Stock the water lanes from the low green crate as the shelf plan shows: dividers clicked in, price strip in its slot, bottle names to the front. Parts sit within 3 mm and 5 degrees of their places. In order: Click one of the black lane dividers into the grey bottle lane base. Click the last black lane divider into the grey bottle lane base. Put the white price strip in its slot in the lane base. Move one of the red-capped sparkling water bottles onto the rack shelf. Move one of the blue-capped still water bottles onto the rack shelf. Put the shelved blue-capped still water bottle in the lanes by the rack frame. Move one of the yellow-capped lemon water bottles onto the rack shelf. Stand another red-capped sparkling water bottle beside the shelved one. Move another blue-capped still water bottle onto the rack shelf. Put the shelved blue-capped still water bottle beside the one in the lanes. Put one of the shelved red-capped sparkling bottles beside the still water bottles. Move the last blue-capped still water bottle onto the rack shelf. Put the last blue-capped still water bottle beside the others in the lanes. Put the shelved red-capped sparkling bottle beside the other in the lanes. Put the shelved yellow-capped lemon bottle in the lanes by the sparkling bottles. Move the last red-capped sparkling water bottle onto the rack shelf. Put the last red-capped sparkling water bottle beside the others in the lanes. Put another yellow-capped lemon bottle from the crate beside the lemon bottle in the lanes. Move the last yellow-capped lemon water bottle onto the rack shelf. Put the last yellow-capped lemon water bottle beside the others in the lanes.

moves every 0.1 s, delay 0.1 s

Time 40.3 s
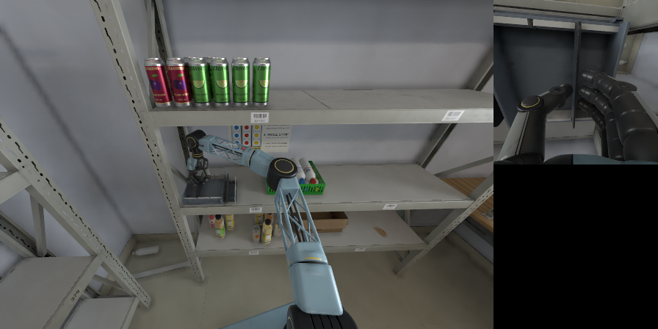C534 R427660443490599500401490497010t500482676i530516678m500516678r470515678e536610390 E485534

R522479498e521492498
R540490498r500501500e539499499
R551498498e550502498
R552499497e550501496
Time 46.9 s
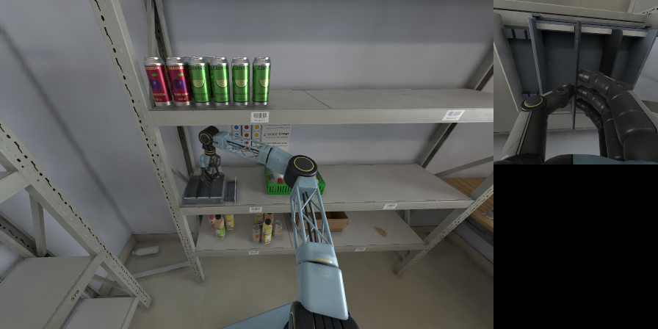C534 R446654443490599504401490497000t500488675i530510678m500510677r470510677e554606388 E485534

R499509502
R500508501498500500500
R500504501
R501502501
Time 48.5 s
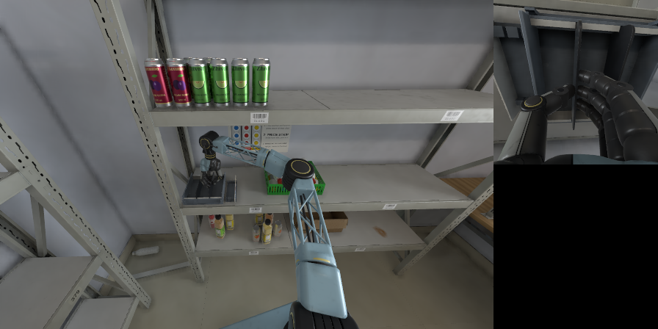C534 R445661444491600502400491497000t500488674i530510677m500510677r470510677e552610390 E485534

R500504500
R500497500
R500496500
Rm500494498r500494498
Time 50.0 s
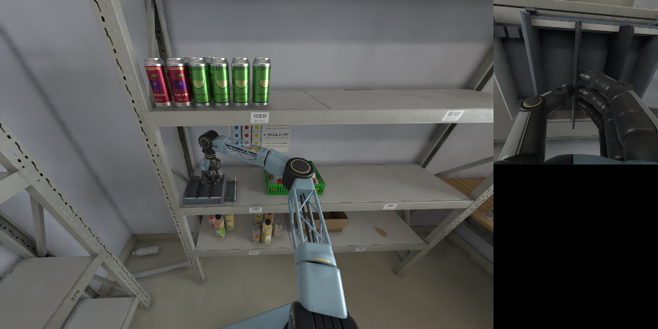C534 R445661444492600501400492497002t500486675i530512678m500512678r470511678e552609389 E485534

hold
Rt500498500i500503500r500502500
R501497500m500501500r500502500
R502485500500499500500t500499500e500496499
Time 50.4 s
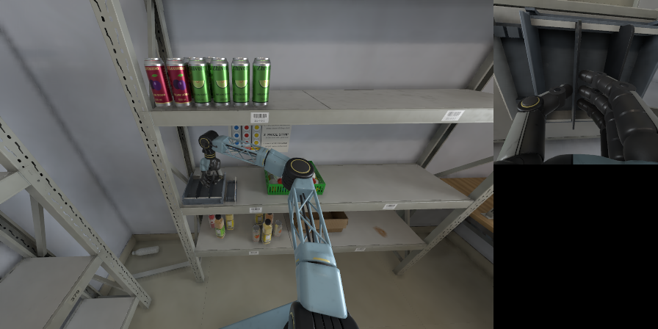C534 R445661444492600501400492497009t500482676i530514678m500515678r470514678e552609389 E485534

R505474500500497500500m500501500
R514479499500491499500r500501500
R524491499500485498500
R529500498500482498500
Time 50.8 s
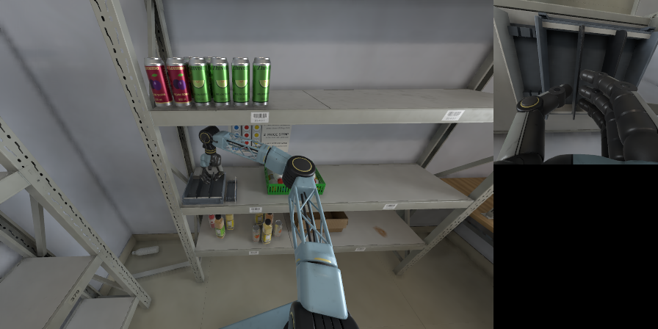C534 R448653444492600501401492491011t500482676i530516678m500516678r470516678e554606389 E485534

R528501498501481498500
R528501497501481498500e522504497
R529501498500481498500
R529501498500481498500
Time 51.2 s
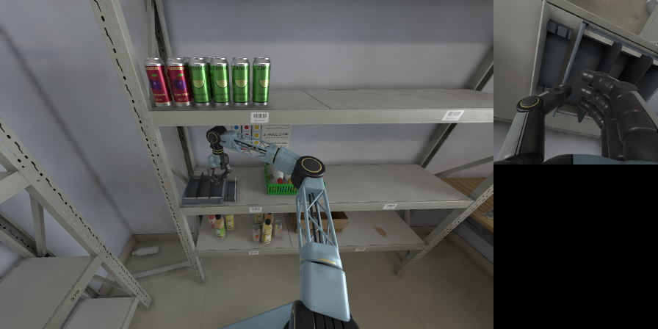C534 R458654443494600501405495468011t500481676i530516678m500516678r470516678e563606387 E485534

R528500498500481498500
R528500497500481497500
R528501498500481497500e520494493
R529501498501481498500e523486490
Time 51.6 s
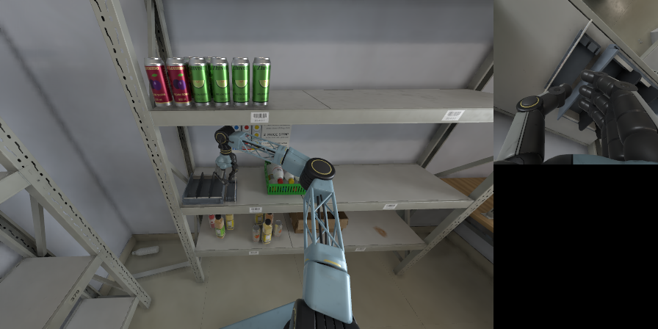C534 R471654442498600501419498441011t500481676i530516678m500516678r470516678e572607385 E485534

R527500497500479498500e520488491
R518500498500472499500e512498496
R507501500500463499500e505506500
R500500500500458500500e500508502
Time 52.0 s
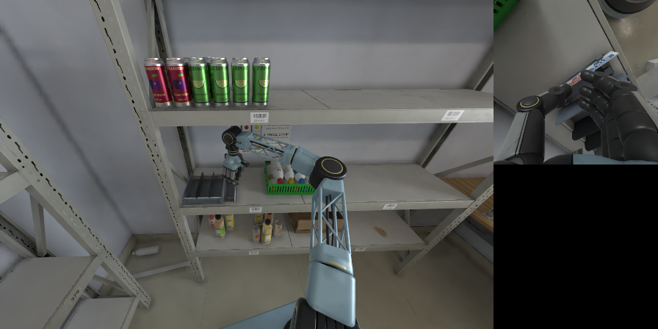C534 R482654441500600501443501418011t500481676i530516678m500516678r470516678e580604382 E485534

R499500500499457500500
R500500500499457500500
R500500500500458499500e498506502
R500499500500458500500
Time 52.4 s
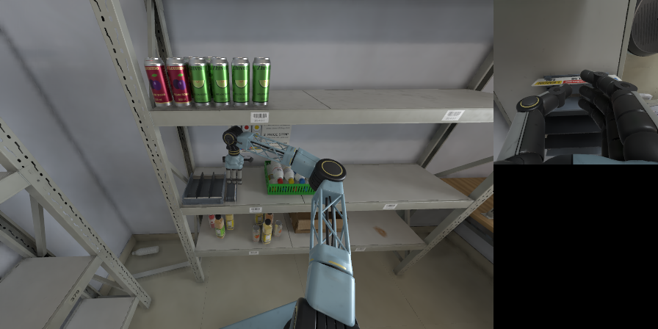C534 R482655441500600501500501400011t500481676i530516678m500516678r470516678e580606382 E485534

R499500500500457500500
R500500500500457500500e499507502
R500500499500457500500
R500501500500457500500
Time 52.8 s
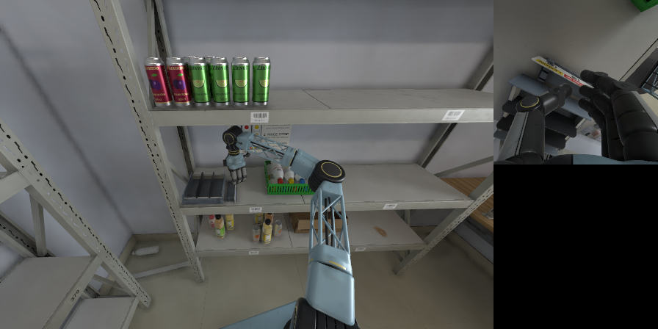C534 R482654441500600501551501414011t500481676i530516678m500516678r470516678e580609383 E485534

R500500500500457500500e498506502
R500499500499458500500
R500500500499458500500
R500500500500460500500e498506502
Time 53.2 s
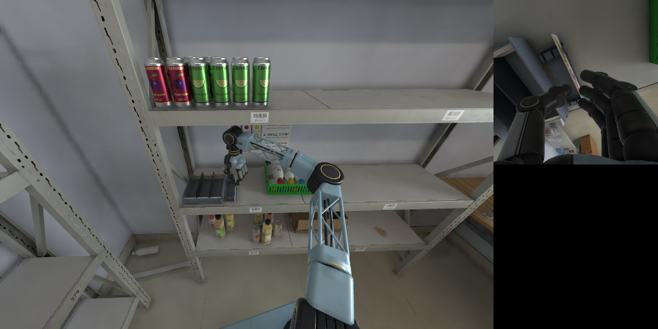C534 R482654441500600501594501466011t500481676i530516678m500516678r470516678e580612383 E485534

R500500499500474500500
R500500500500490500500
hold
R500500500
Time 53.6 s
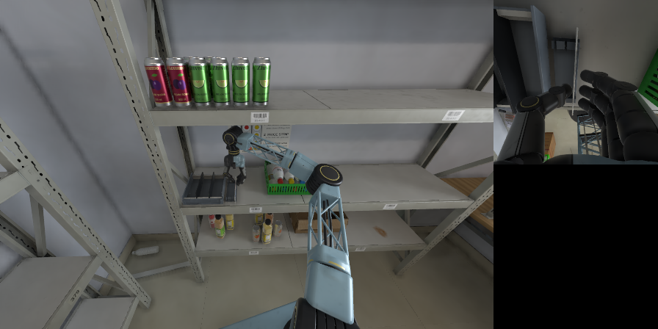C534 R482655441500600501600500504011t500481676i530516678m500516678r470516678e579613384 E485534

R499502500500500499500
R498510499501500495500e494489500
R497518499501500491500e488479500
R497519499501500493500e489480500
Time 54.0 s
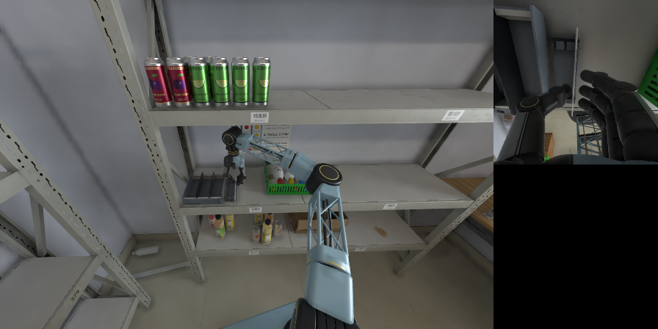C534 R482656441502600501600497504011t500481676i530516678m500516678r470516678e578612384 E485534

R499516500e496488499
R501514500500501499500e500492498
R501512500e500496499
R499508499500500500500e501497499
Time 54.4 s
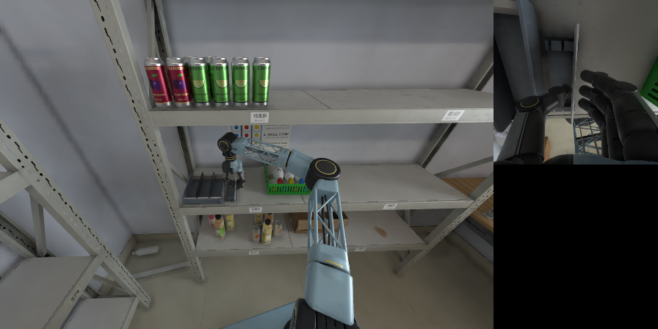C534 R481663441509600502599491503011t500481676i530516678m500516678r470516678e575606384 E485534

hold
hold
Rt500501500i500498500m500499500r500499500
Rt500504500i500495500m500496500r500496500
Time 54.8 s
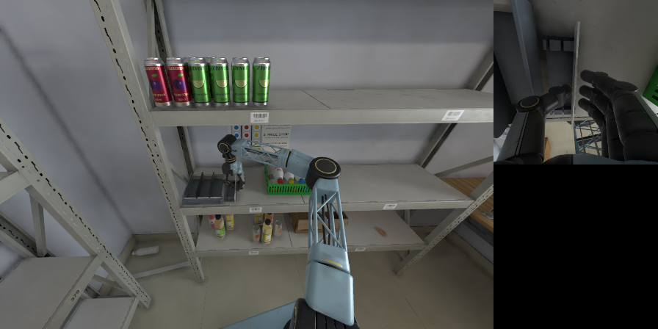C534 R481665441509600502599490503011t500481676i530516678m500516678r470516678e576605384 E485534

hold
Rt500504500i500495500m500496500r500495500
Rt500504500i500495500m500496500r500495500
Rt500504500i500495500m500496500r500495500
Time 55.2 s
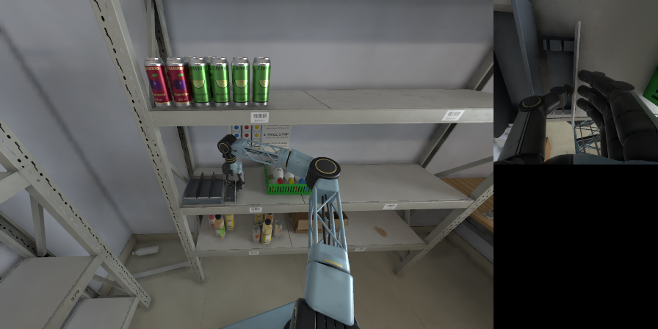C534 R481665440509600502599491503005t500485676i530512678m500513678r470513678e576605383 E485534

Rt500504500m500496500r500495500
Rt500501500i500499499m500501500r500499500
Rt500504498i500498498m500499499r500499499
Rt500508496i500496498m500498499r500497498
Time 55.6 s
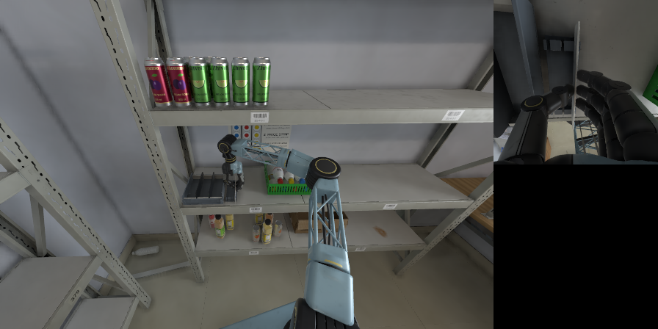C534 R481665440509600502600491503000t500486676i530509679m500510678r470509679e576605383 E485534

R500499500t500510495i500494497m500496498r500496497
R500492500t500509496i500494498r500495498
R500482500m500496498
R500468500m500496499
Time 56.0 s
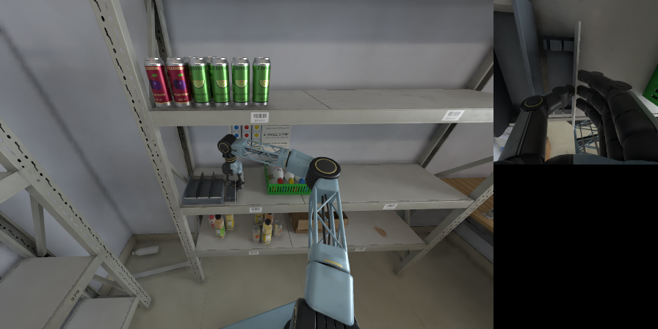C534 R481664440509600502600491503000t500488675i530509678m500510677r470510678e576604383 E485534

R500461500
R500472499
R500489500
hold
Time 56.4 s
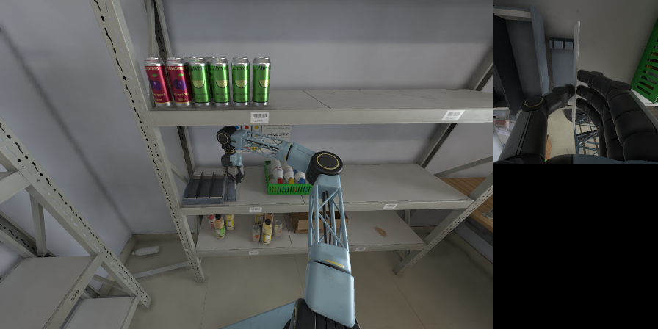C534 R481652440509600502600491503000t500488675i530509678m500510678r470510678e574597382 E485534

hold
R497499492500508500500e499486496
R494498485500516499500e496478494
R492496481501520499500
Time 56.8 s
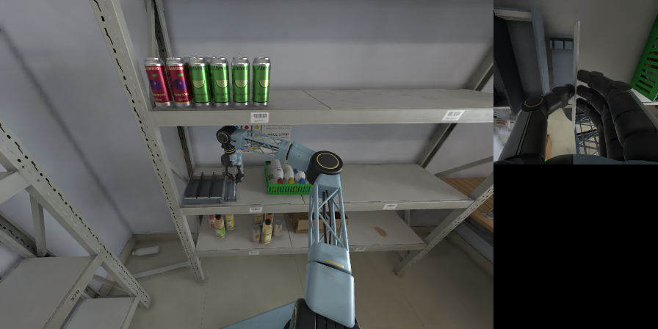C534 R481652439509600501600491500000t500488675i530509678m500509678r470510678e574595381 E485534

R492497481500520499500
R493497482500520499500
R491497482500519499500
R489497482500519499500
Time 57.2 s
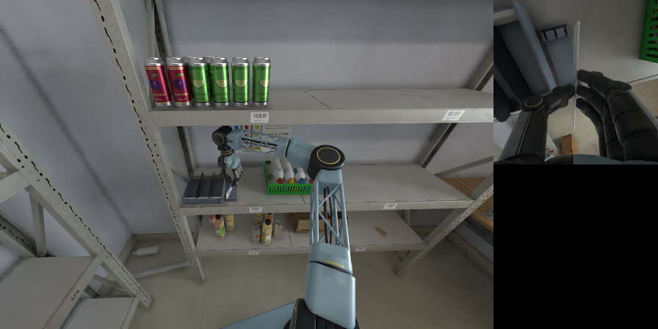C534 R478650432511599499595489471000t500488675i530509678m500509678r470510678e573589379 E485534

R489498484499520499500
R486499485499520499500
R483500487500519500500
R481501489500519500500e488498502
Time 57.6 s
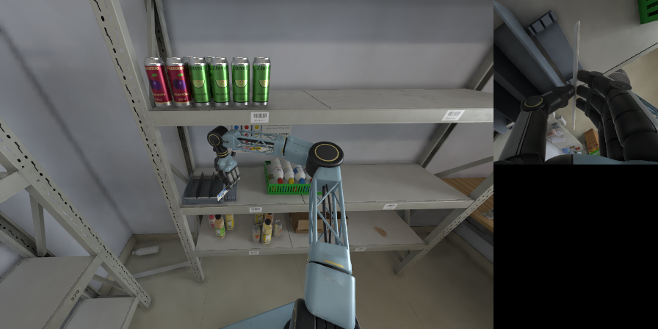C534 R473650425511599496583488446000t500488675i530509678m500509678r470510678e569585379 E485534

R481501490500520500500e487500503
R479501491500520500500e487498502
R479501490500519500500
R480501490499519501500
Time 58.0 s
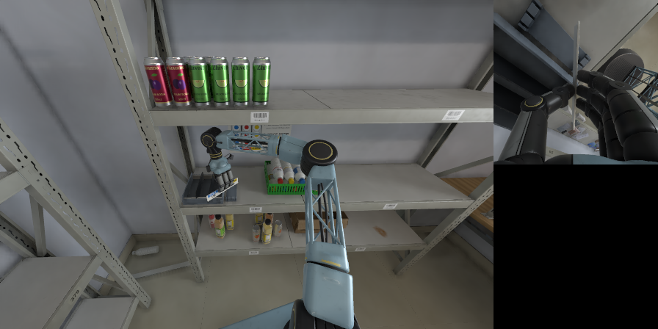C534 R465650420510599493565488425000t500488675i530509678m500509678r470510678e564584380 E485534

R480502491500519501500
R480501491500520500500
R479501490500520500500
R479501490500520500500
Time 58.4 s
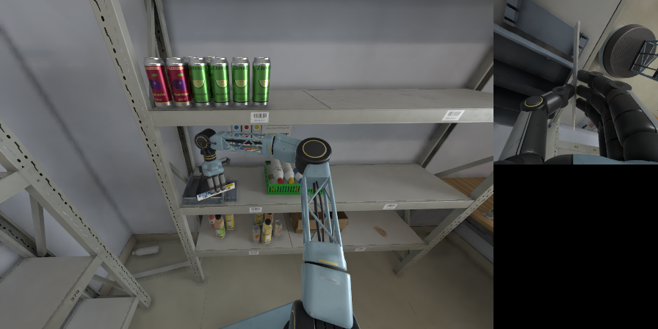C534 R456651416507599490541488410000t500488675i530509678m500509678r470510678e558581380 E485534

R480502491500519500500
R477504492500518500500e486501502
R475508495500517501500
R473513500500513501500
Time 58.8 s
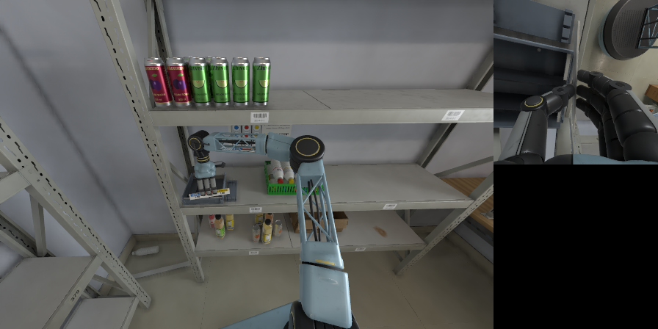C534 R447652413504599488515488402000t500488675i530509678m500509678r470510678e552580380 E485534

R475514504500508500500
R483510504
hold
hold
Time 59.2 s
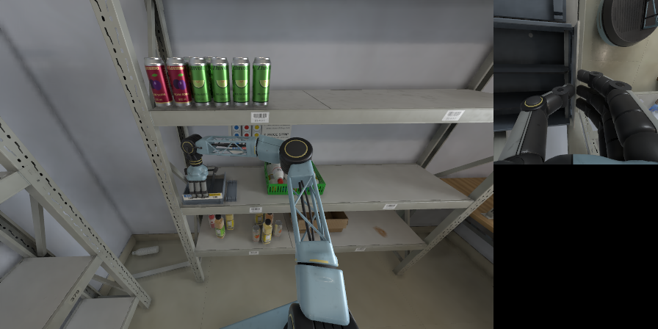C534 R438657413503599487502487401000t500488675i530509678m500509678r470510678e544583382 E485534

hold
R499499500500500504500
R498498500499501507500
R500499501499501506500
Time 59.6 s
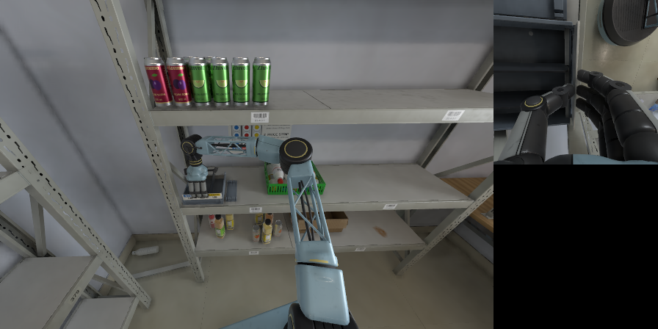C534 R437657413502599488502488401000t500488675i530509678m500509678r470510678e545583382 E485534

R500501502499500503500
R499503502
R500503501
R502503501
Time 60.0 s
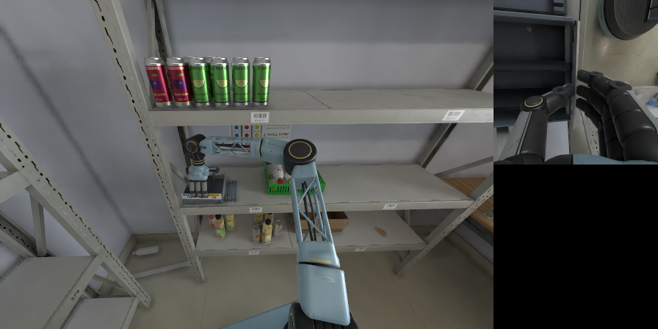C534 R437657414495599486502487401000t500488675i530509678m500509678r470510678e548584382 E485534

R503502500
R503501500
R501501500500500499500
R500503500500500498500
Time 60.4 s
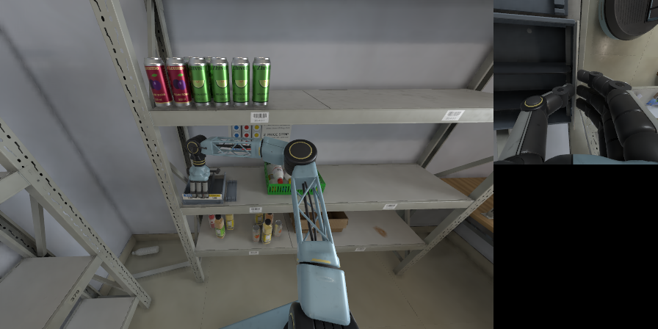C534 R437658414495599486503487401000t500488675i530509678m500509678r470510678e549585382 E485534

R499504499500500497500
R499505499501500497500
R499505500501500497500
R499503500
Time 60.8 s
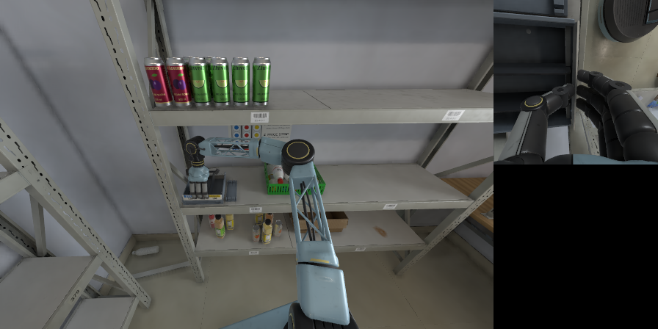C534 R437659414498599486502486401000t500488675i530509678m500509678r470510678e547585383 E485534

hold
hold
hold
hold
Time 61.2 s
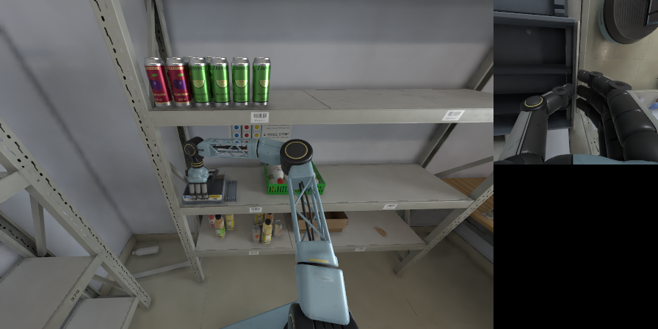C534 R437660414500599487502487401000t500488675i530509678m500509678r470510678e545585383 E485534

R499503500499500500500
R499506500499500499500
R499507500499500499500
R500505500t500506498i500497499m500497499
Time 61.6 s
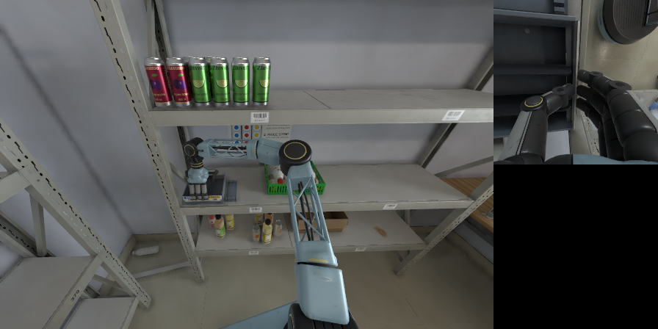C534 R437662414500599486502486401000t500488675i530509678m500509678r470510678e545585383 E485534

Rt500502499i500499499m500499499r500499499
Rt500499500i500501500m500501500r500501500
hold
Rt500498500i500501500m500501500r500501500
